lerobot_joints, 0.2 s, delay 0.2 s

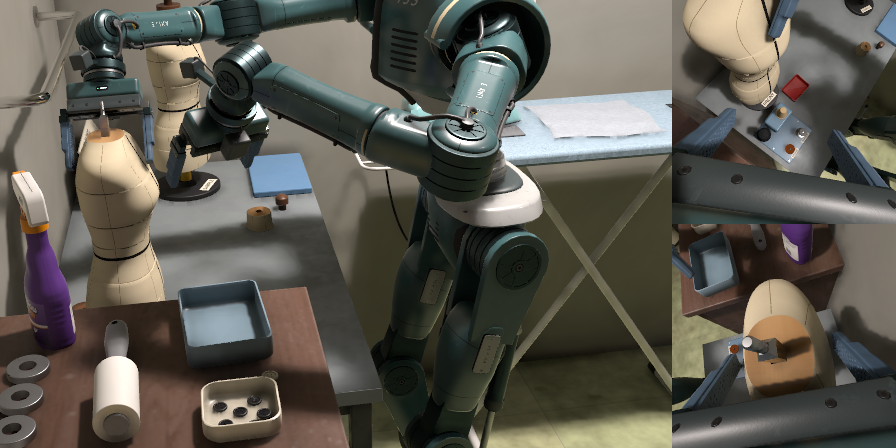R joints 83 5 -71 47 -82 73 -43, 609 66 361, 5 59 -81, 99 -14 -3, 110. L joints 68 62 -57 110 -81 73 -25, 467 194 377, 20 -54 -82, -94 -35 0, 110. Torso joints 486. Base. Camera 588 1461 872, -21 -88 -42, -97 25 -3
{"right_j1.pos": 83.2, "right_j2.pos": 4.5, "right_j3.pos": -71.5, "right_j4.pos": 47.5, "right_j5.pos": -81.8, "right_j6.pos": 72.5, "right_j7.pos": -43.2, "right_grip.pos": 100, "left_j1.pos": 67.7, "left_j2.pos": 61.6, "left_j3.pos": -57.5, "left_j4.pos": 109.7, "left_j5.pos": -80.9, "left_j6.pos": 73.5, "left_j7.pos": -25.2, "left_grip.pos": 100, "t1.pos": 486.5, "forward.pos": 0.0, "left.pos": 0.0, "turn_left.pos": 0.0}

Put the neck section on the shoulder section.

{"right_j1.pos": 84.1, "right_j2.pos": 6.0, "right_j3.pos": -71.0, "right_j4.pos": 48.9, "right_j5.pos": -81.4, "right_j6.pos": 73.8, "right_j7.pos": -42.6, "right_grip.pos": 100, "left_j1.pos": 67.7, "left_j2.pos": 61.6, "left_j3.pos": -57.5, "left_j4.pos": 109.7, "left_j5.pos": -80.9, "left_j6.pos": 73.5, "left_j7.pos": -25.2, "left_grip.pos": 100, "t1.pos": 486.5, "forward.pos": 0.0, "left.pos": 0.1, "turn_left.pos": 0.0}
